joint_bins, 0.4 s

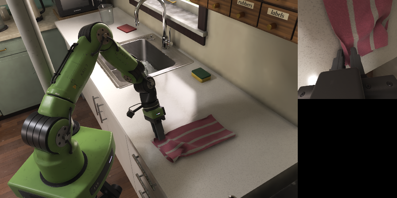R joints -84 55 -25 109 4 28 19, 257 290 21, 32 -30 -90, 66 -62 43, 16. Torso joints 317. Camera 469 -362 755, -28 74 -62, 95 29 -7

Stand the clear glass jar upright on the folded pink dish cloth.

157 108 137 139 94 112 116 52 128
